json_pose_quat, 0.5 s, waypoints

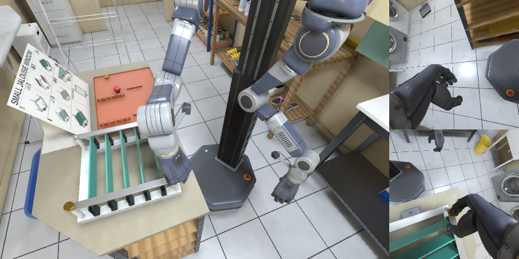R 488 33 1010, 5 -47 -88, -9 87 -48, 28, tips 15 25 125, 23 68 126, 6 68 126, -10 40 66, -21 39 60. L 151 349 705, -42 0 -91, -91 0 42, 38, tips 15 -20 124, 21 -73 125, 4 -74 125, -12 -74 122, -28 -76 110. Base. Camera 678 265 1547, -51 -39 -77, -62 79 1
{"right": {"position": [0.488, 0.033, 1.010], "rotation": [0.011, -0.048, 0.968, -0.245], "gripper": 0.028, "thumb": [0.015, 0.025, 0.125], "index": [0.023, 0.068, 0.126], "middle": [0.006, 0.068, 0.126], "ring": [-0.010, 0.040, 0.066], "little": [-0.021, 0.039, 0.060]}, "left": {"position": [0.151, 0.349, 0.705], "rotation": [0.154, 0.690, -0.690, -0.152], "gripper": 0.038, "thumb": [0.015, -0.020, 0.124], "index": [0.021, -0.073, 0.125], "middle": [0.004, -0.074, 0.125], "ring": [-0.012, -0.074, 0.122], "little": [-0.028, -0.076, 0.110]}, "base": [0.000, 0.000, 0.000]}

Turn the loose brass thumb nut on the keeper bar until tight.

{"right": {"position": [0.501, 0.042, 1.009], "rotation": [0.130, -0.530, 0.813, -0.203], "ring": [-0.010, 0.040, 0.065]}, "left": {"position": [0.150, 0.349, 0.706], "rotation": [0.154, 0.690, -0.690, -0.153], "gripper": 0.039, "index": [0.021, -0.074, 0.126]}}
